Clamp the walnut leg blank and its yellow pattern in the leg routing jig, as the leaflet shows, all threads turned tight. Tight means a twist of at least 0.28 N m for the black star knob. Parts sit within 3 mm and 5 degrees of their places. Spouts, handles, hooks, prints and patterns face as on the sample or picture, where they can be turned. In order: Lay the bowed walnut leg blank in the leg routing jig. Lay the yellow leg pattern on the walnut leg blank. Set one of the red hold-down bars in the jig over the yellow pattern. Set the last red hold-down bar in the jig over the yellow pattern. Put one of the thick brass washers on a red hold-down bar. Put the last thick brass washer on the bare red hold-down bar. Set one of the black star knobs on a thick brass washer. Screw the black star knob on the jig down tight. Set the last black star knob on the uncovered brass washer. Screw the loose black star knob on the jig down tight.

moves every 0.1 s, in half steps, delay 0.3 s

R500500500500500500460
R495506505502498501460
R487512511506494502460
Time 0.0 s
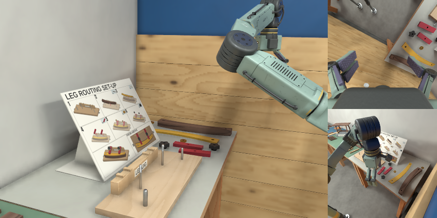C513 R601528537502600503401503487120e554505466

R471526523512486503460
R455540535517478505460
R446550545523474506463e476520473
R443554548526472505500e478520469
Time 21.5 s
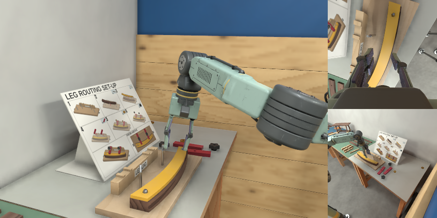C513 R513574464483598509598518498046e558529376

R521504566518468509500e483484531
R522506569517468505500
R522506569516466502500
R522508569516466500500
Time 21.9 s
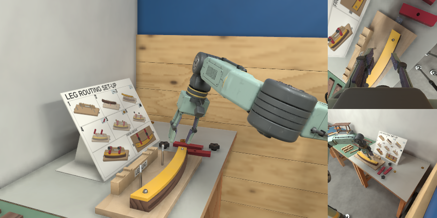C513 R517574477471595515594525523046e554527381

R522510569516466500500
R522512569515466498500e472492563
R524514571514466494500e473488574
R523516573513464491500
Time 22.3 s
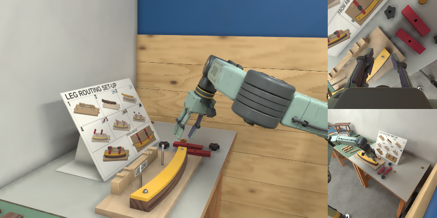C513 R522575492465592518584523548047e549524391

R522518569510464493500
R522522569510464493500
R521526566512466493500
R521532560512466493500e487512569
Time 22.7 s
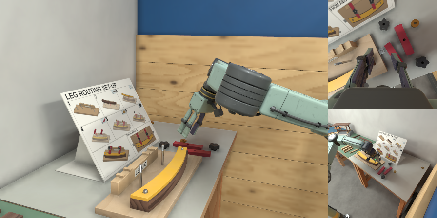C513 R526578507463591518570514570047e543523406

R518536553510468493500e491512564
R513530537507476496500
R507522519505486497500
R502510507504494499500
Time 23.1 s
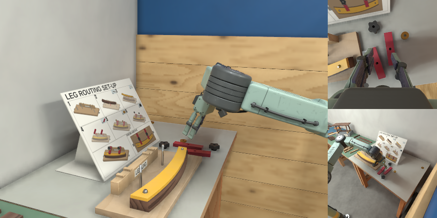C513 R531584521464592516550505587047e538525423

hold
R500500500500500500500
hold
hold
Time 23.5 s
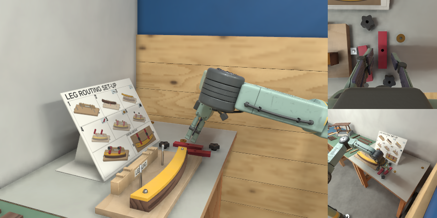C513 R533589527464592515538500592047e537527429

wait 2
R498508501
R493516502
R489526503
R488530505
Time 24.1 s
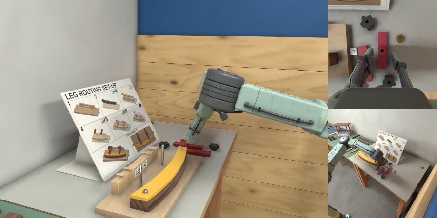C513 R533589527464592515538500592047e537527429

R490526506
R493520502500500500472
R496512501
R496506501e500498500
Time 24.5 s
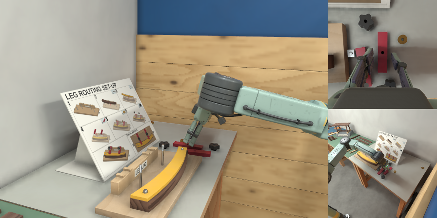C513 R531594528464592515538500592047e537530430

R498504501e501494502
hold
hold
hold
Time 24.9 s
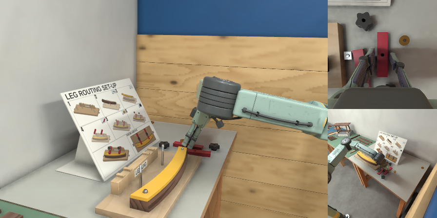C513 R530597528464592515538500592035e536532430

R500492500500500500490
R501480498
R496458491
R491444481
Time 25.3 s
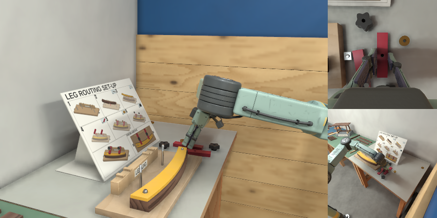C513 R529597528464592515538500592028e536531430

R480440459e510472455
R469442439500498500500e514472433
R463452425e516480419
R459458418500498500500e519488416
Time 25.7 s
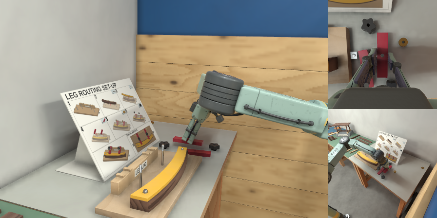C513 R529590526464592515538500592028e537528428

R458464413e524492413
R456468411500498500500e528498414
R456470411e531498419
R457472409498498499500e532504424
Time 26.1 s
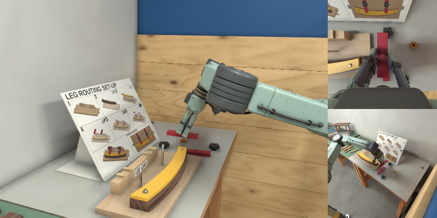C513 R521579511464592515537500593028e541524412

R457476409e534504429
R456484413500498500500e535508435
R464496428e530512446
R473508447499498502500e521514462
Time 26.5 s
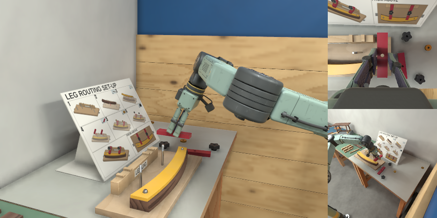C513 R512572492464592515536500593028e547524394

R484514469
R495514488
R499508498
hold
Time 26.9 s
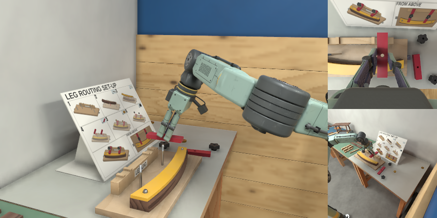C513 R505571476464592514535500594028e554527382

hold
hold
hold
hold
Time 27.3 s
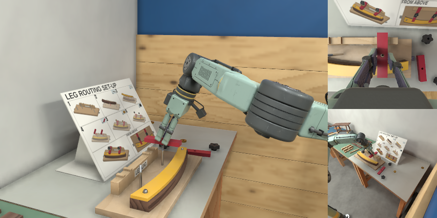C513 R504573475463592514535500594028e554528381

hold
R500502500
hold
R502504501
R502506501
R500514500
R500520500
R500524500
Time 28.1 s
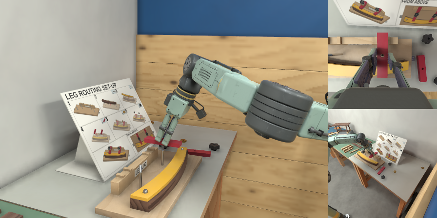C513 R504574475463592514535500594028e554528381

R500526500
R500520500
R500514500
R500512500e500500500
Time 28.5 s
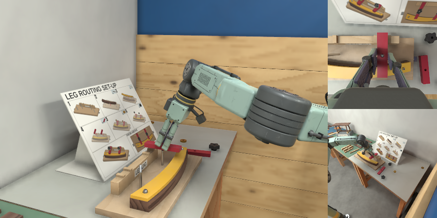C513 R504578475463592514535500594028e554530381

R500512500e500500500
R500508500
R502508499
hold
